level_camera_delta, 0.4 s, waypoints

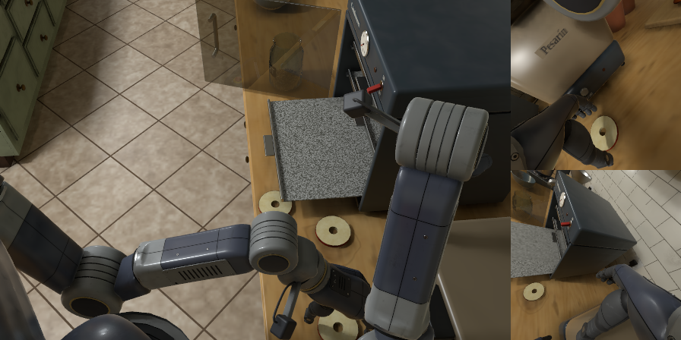R 228 526 387, 0 100 0, 65 0 76, 96, tips 15 -12 123, 21 106 124, 4 106 125, -13 107 122, -28 104 102. L 133 774 292, 2 100 0, -98 2 18, 83, tips 15 2 125, 21 -95 125, 4 -96 125, -12 -97 122, -28 -97 106. Camera 807, -1 78 62, 100 1 0

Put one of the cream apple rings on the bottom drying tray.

R500500500500500500500 L500521500500501500500t500499500i500500500m500501500r500500500
